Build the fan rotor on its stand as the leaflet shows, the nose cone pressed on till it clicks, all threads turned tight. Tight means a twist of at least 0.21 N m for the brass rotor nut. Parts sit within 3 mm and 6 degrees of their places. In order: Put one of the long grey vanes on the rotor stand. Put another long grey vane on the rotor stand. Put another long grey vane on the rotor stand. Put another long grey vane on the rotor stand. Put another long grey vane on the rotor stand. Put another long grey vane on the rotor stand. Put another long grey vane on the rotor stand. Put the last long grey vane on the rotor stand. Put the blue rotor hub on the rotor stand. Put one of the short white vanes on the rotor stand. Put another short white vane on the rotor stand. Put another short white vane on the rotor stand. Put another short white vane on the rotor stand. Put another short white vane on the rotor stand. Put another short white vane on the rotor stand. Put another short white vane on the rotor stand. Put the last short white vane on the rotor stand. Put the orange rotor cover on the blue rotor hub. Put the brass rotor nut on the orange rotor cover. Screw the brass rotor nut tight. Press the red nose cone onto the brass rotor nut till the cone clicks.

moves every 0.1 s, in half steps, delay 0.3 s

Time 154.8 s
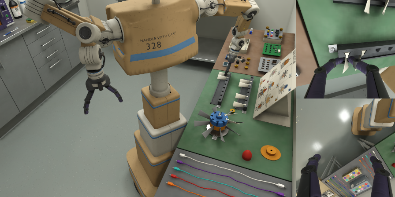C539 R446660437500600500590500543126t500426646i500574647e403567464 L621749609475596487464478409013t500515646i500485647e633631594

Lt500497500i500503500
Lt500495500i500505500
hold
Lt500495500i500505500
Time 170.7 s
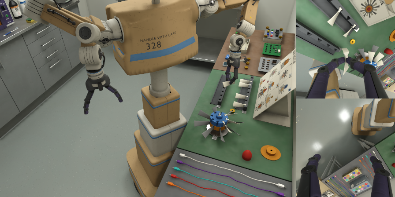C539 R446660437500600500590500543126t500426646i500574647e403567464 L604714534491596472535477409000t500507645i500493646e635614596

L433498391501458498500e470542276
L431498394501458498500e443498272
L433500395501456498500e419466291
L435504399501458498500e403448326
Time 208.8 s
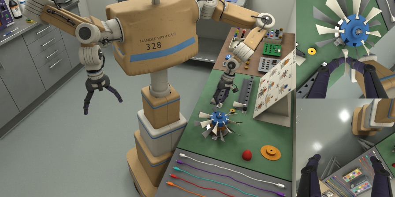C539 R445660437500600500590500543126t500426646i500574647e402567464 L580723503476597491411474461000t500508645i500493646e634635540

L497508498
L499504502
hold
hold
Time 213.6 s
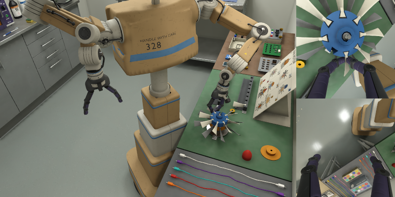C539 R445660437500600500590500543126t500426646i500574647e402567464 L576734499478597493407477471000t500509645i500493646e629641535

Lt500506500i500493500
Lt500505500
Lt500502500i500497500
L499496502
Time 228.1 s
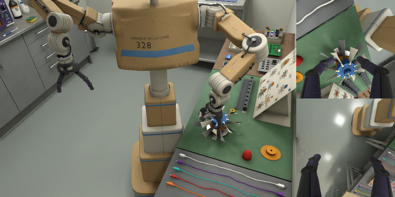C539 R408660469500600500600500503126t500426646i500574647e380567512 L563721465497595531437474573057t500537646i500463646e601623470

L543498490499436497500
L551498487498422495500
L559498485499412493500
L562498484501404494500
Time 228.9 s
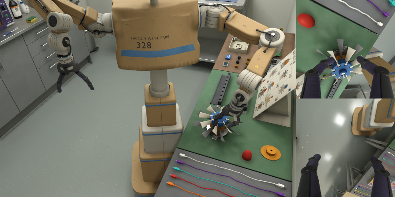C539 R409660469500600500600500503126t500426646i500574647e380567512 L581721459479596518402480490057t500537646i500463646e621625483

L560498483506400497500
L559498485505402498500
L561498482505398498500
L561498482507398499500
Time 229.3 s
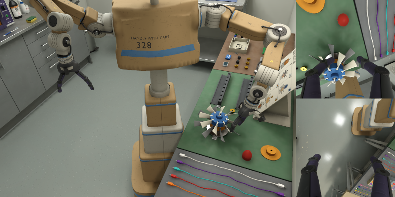C539 R409660469500600500600500503126t500426646i500574647e380567511 L594721455474597503435485425057t500537646i500463646e632626495

L560504483506402501500
L557512484505400503500e510502519
L557520484505400503500
L558526482504402505500
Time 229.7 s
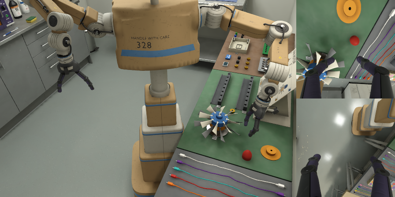C539 R409660469500600500600500503126t500426646i500574647e380567511 L609722450478597488514491401057t500537646i500463646e637627505

L558538482502400505500
L556546481502400505500
L553550484500408504500
L547552485500416504500
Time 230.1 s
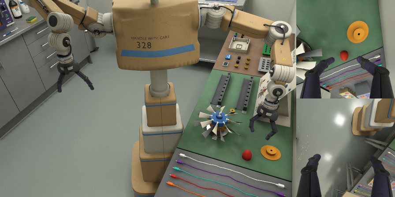C539 R409660469500600500600500503126t500426646i500574647e380567511 L623728446488597478578496437057t500537646i500463646e638630507

L538548489498432503500
L530544492499446502500
L519536495499464502500
L510528499500478500500
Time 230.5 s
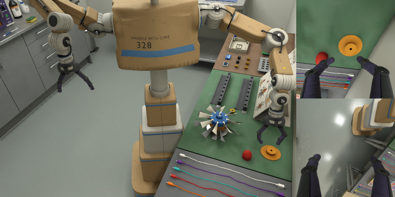C539 R409660469500600500600500503126t500426646i500574647e380567511 L633738442498597475599499489057t500537646i500463646e635636505

L503516499498490499500
L499508502
hold
L499498502
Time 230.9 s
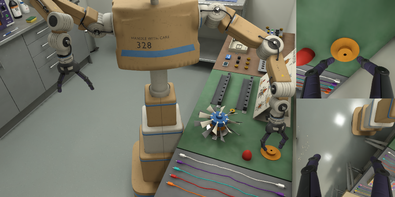C539 R409660469500600500600500503126t500426646i500574647e380567511 L637746441503597475599500513057t500537646i500463646e631643502

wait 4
L496496502
L495496502
hold
hold
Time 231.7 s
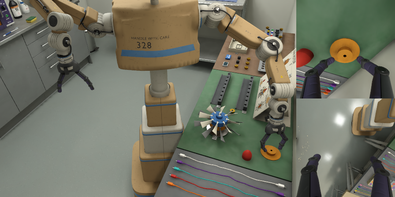C539 R409660469500600500600500503126t500426646i500574647e380567511 L637747441503597474599500513057t500537646i500463646e630644502

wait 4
L499500502
L500504504
L500512504
L500516504
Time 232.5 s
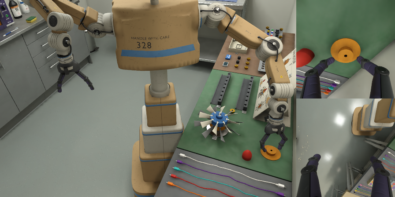C539 R409660469500600500600500503126t500426646i500574647e380567511 L636747441503597474599500513057t500537646i500463646e630644502

L500514504
L498508503t500495500i500505500
L498504503
Lt500495500i500505500
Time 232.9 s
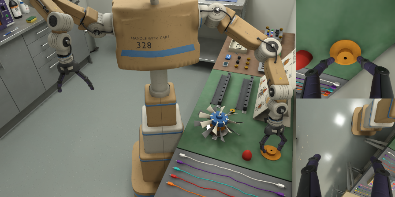C539 R409660469500600500600500503126t500426646i500574647e380567511 L636750441503597474599500513057t500537646i500463646e628646501

Lt500495500i500505500
Lt500495500i500505500
Lt500495500i500505500
Lt500495500i500505500
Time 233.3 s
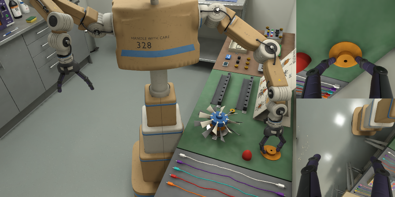C539 R409660469500600500600500503126t500426646i500574647e380567511 L636752441503597474599500513048t500532646i500467646e628647501

Lt500501500i500505500
Lt500497499i500505499
Lt500490497i500514496
Lt500483495i500521493
Lt500483495i500523492
L499496502t500483495i500524492
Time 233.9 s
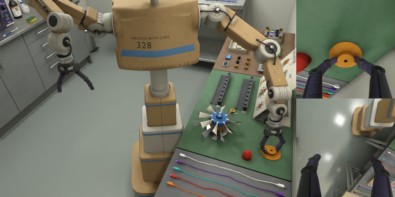C539 R409660469500600500600500503126t500426646i500574647e380567511 L636752442503597474599500513037t500527646i500473646e628647501

L499492502
L499486502
L499476502
L499468502
L493456505500504500500
L487444511500508500500
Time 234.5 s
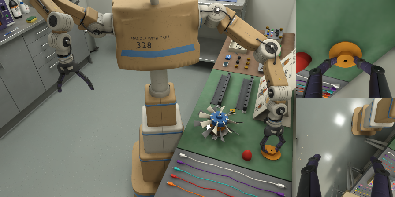C539 R409660469500600500600500503126t500426646i500574647e380567511 L636750442503597474599500513037t500526646i500473646e629645502

L478432519500514500500
L469422526500522500500e534446526
L455420534502530501500e531448531
L443418544502536501500e528454536
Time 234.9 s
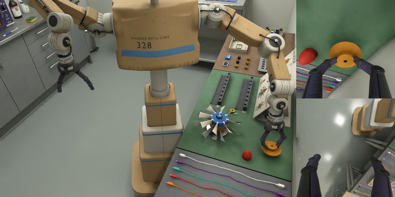C539 R409660469500600500600500503126t500426646i500574647e380567511 L635742442503597474599500510037t500526646i500473646e633640505

L434426552502544501500
L426438557501550503500
L416454563501556503500
L412468565502558501500
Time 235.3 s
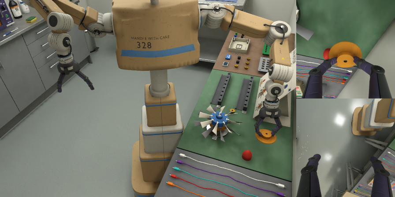C539 R409660469500600500600500503126t500426646i500574647e380567511 L626726449498597474599499490037t500526646i500473646e640629513

L408482570502562501500
L405494570502562501500
L408500570501560503500
L415502565501556503500
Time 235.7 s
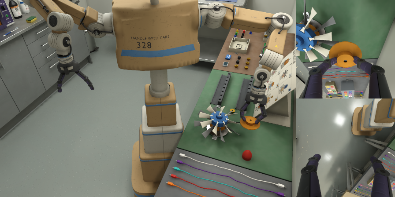C539 R409660469500600500600500503126t500426646i500574647e381567511 L606715464487597478585499447037t500526646i500473646e643624520

L427506555502548501500
L443508544500536500500
L459510532500526500500
L475510520502516501500
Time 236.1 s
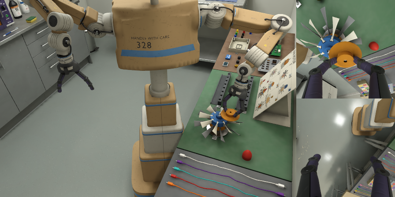C539 R409660469500600500600500503126t500426646i500574647e381567511 L586715478478597486555500416037t500526646i500473646e642628516

L487508511502508501500
L495504504
L499502502
hold
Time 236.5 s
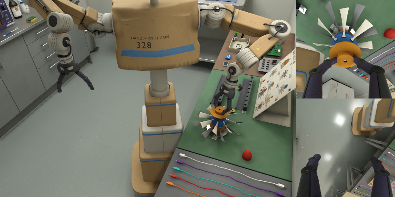C539 R409660469500600500600500503126t500426646i500574647e381567511 L578718484476597490539500408037t500526646i500473646e640631513

hold
hold
hold
hold
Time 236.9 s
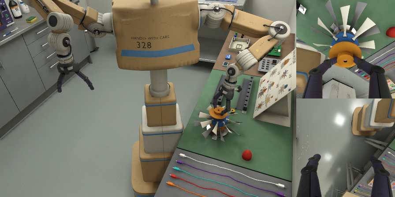C539 R409660469500600500600500503126t500426646i500574647e381567511 L578719484476597490539500408037t500526646i500473646e640632513

L501498503
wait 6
L503498502
L507498504
L509500505
L509500505
L509500505
L504500505
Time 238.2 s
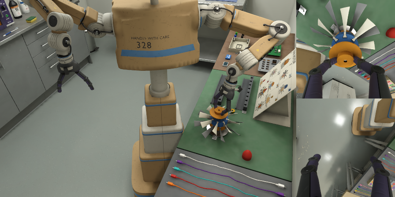C539 R409660469500600500600500503126t500426646i500574647e381567511 L579719484476597490539500408037t500526646i500473646e641631514

L502504504
L501506503
L501508503
L501508503
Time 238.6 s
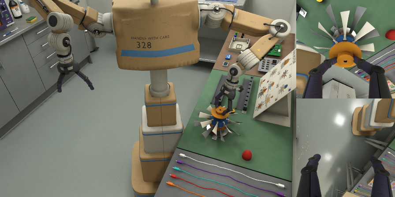C539 R409660469500600500600500503126t500426646i500574647e381567511 L581720485476597490539500408037t500526646i500473646e641631515

L499508502
L499510502
L499510502
L501508503
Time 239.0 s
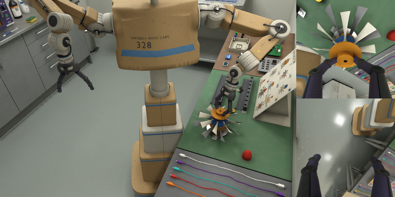C539 R409660469500600500600500503126t500426646i500574647e381567511 L581722485476597491539501408037t500526646i500473646e641632515

L501508503
L499508502
L499508502
L499510502
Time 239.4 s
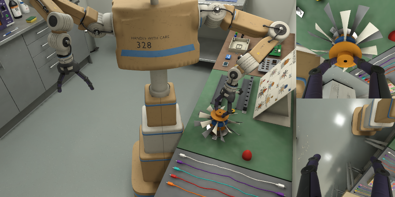C539 R409660469500600500600500503126t500426646i500574647e381567511 L581724485476597491539501408037t500526646i500473646e640633515

L499510502e497502494
L500506500e498498492
L502502501
L501500503
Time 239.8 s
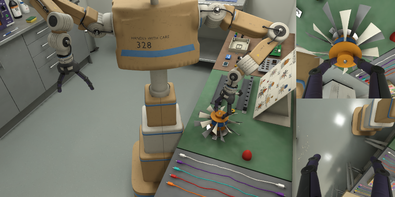C539 R409660469500600500600500503126t500426646i500574647e381567511 L581727485476597491539501408037t500526646i500473646e640634515

hold
hold
L501498503
hold
